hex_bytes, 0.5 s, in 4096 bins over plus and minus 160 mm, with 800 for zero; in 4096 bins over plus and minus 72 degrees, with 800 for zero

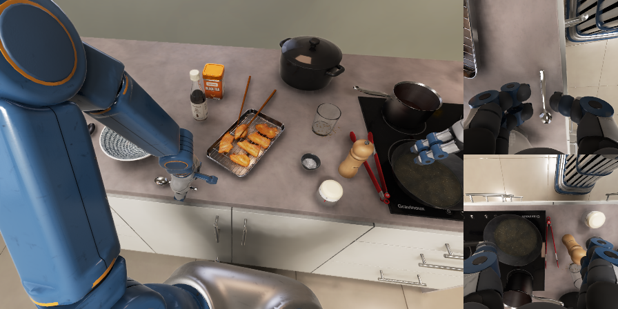R 477 414 295, 0 100 0, -98 0 18, 115, tips 0 -72 116, 15 70 117, -15 70 117. L -129 608 347, -7 97 21, -25 19 -95, 21, tips 0 23 107, 15 -21 109, -15 -21 109. Camera 657, 0 81 59, 100 0 0

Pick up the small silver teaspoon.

8087E88068008008000008008008008008008008008008007F980284E7FF80480DCFA80082681E8007E88128007E8812
